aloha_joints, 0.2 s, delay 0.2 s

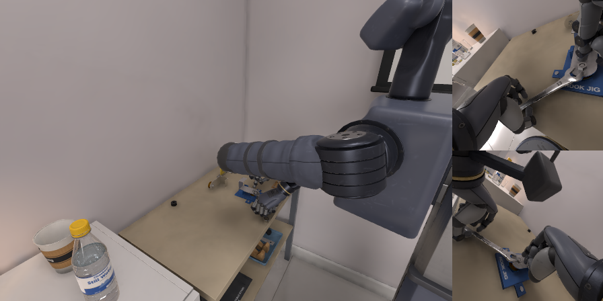R joints 20 31 -33 96 89 -46 -58, 509 -50 59, 19 49 -85, 30 80 52, 0, tips 21 44 80, 18 47 124, 6 44 74, -10 40 66, -23 39 60. L joints 74 0 -119 101 -124 106 -9, 395 25 4, 11 2 -99, -50 -86 -7, 10, tips 17 -29 106, 17 -65 108, 6 -43 74, -10 -40 66, -22 -39 59. Torso joints 703. Base. Camera -45 624 603, 68 -62 -39, -67 -74 -1
[1.291, 0.004, -2.075, 1.754, -2.169, 1.847, -0.149, 0.11, 0.017, -0.029, 0.106, 0.017, -0.065, 0.108, 0.006, -0.043, 0.074, -0.010, -0.040, 0.066, -0.022, -0.039, 0.059, 0.345, 0.536, -0.578, 1.668, 1.545, -0.804, -1.012, 0.00, 0.021, 0.044, 0.080, 0.018, 0.047, 0.124, 0.006, 0.044, 0.074, -0.010, 0.040, 0.066, -0.023, 0.039, 0.060, 0.703, 0.000, 0.000, 0.000]

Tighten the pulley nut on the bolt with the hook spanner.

[1.220, -0.053, -2.117, 1.728, -2.286, 1.997, -0.084, 0.11, 0.017, -0.029, 0.106, 0.017, -0.065, 0.107, 0.006, -0.044, 0.073, -0.010, -0.040, 0.066, -0.021, -0.039, 0.059, 0.345, 0.537, -0.578, 1.668, 1.545, -0.804, -1.011, 0.00, 0.021, 0.044, 0.080, 0.017, 0.048, 0.125, 0.006, 0.044, 0.074, -0.010, 0.041, 0.067, -0.023, 0.038, 0.060, 0.703, 0.000, 0.000, 0.000]
